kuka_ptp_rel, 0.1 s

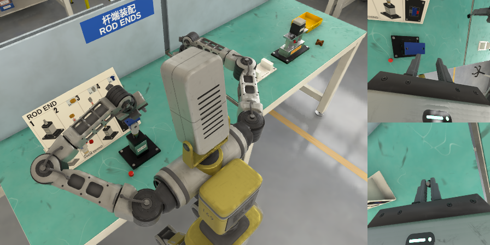R joints 92 49 -89 61 -84 73 22, 608 -366 134, 31 16 -94, -16 -96 -22, 11. L joints 103 34 -74 116 -84 80 76, 390 12 276, 28 -41 -87, -23 -91 35, 40. Torso joints 354. Base. Camera -299 364 1100, 50 -41 -76, -66 -75 -2

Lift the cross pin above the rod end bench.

R: PTP_REL {A1 0.44, A2 0.39, A3 1.03, A4 2.34, A5 2.48, A6 2.50, A7 0.92}
R: GRIP(7.9)
L: PTP_REL {A1 -2.19, A2 1.89, A3 1.69, A4 1.29, A5 1.03, A6 -2.97, A7 -2.22}
